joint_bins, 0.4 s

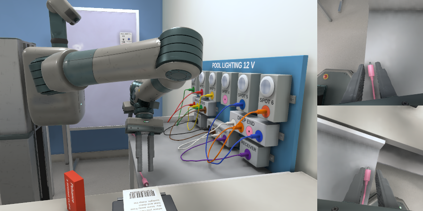R joints 102 41 -123 144 -95 97 4, 355 -323 57, -7 -51 -86, -99 -10 14, 25. L joints 98 24 -116 136 -86 95 31, 363 212 54, -9 49 -87, 98 18 0, 26. Torso joints 646. Base. Camera 259 -982 388, 21 96 -18, 98 -21 0

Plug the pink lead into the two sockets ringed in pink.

121 125 125 122 125 127 126 51 123 126 125 126 122 127 129 51 128 128 128 128
